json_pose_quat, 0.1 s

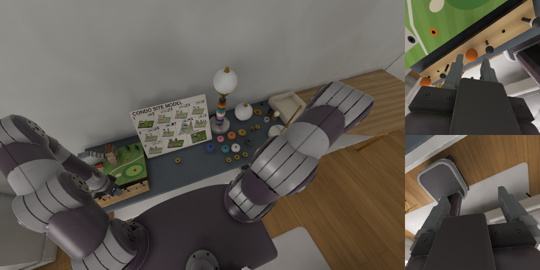R 139 -389 139, 1 -1 -100, -26 -97 1, 94. L 332 310 87, 1 1 -100, -68 -74 -1, 35. Base. Camera 8 -25 868, 52 -19 -83, -34 -94 0
{"right": {"position": [0.139, -0.389, 0.139], "rotation": [0.003, 0.992, -0.129, 0.003], "gripper": 0.094}, "left": {"position": [0.332, 0.310, 0.087], "rotation": [0.006, -0.932, 0.362, -0.006], "gripper": 0.035}, "base": [0.000, 0.000, 0.000]}

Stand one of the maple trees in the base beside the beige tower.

{"right": {"position": [0.139, -0.388, 0.140]}, "left": {"position": [0.332, 0.311, 0.083], "rotation": [0.005, -0.931, 0.365, -0.003]}}
